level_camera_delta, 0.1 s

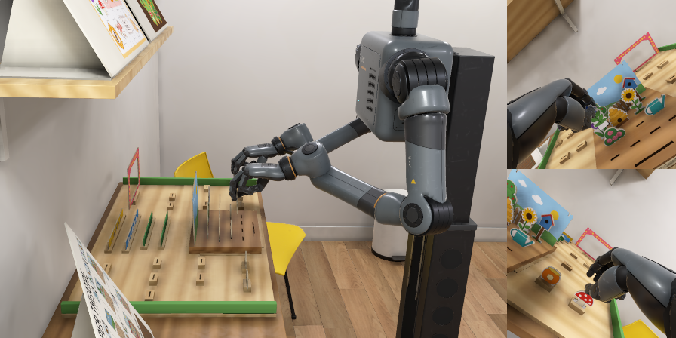R -12 616 1777, -41 91 -6, -90 -42 -11, 14, tips 18 43 122, 26 74 125, 6 73 124, -12 33 67. L -14 564 1463, -47 88 1, 88 47 -2, 0, tips 21 -57 114, 25 -68 125, 6 -65 128, -12 -33 68. Base. Camera 704, 1 31 95, 100 -3 0

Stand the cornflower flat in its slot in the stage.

R497505514500500499500t500500500i500500500r500500500 L502518538500500501500t504482486i499512497m500509497r500500500 B500500500
